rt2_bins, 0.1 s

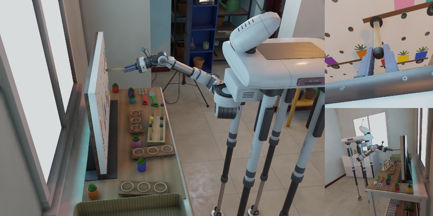R 741 -381 349, 96 2 -26, 2 -100 0, 19. Base. Camera 679 1201 1116, -8 -83 -55, -100 9 0

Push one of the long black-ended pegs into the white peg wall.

0 130 128 128 128 128 128 255 128 128 128
